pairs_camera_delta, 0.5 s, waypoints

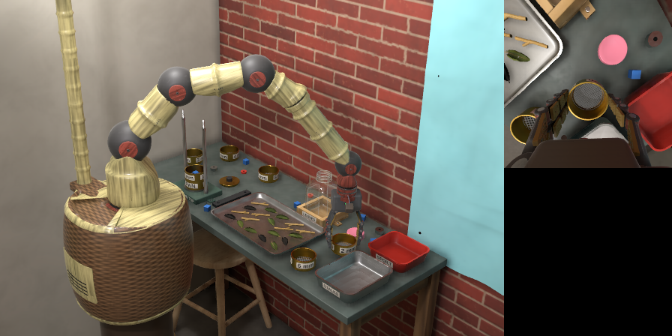R 300 235 2293, 1 90 45, 100 -2 2, 79. Base. Camera 2046, 0 -89 -45

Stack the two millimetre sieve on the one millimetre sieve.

position x=-60 y=-103 z=+5 rotation rx=+0.0 ry=+0.1 rz=+0.3 grip=-11 | base forward=+0 left=+0 turn_left=+0.0
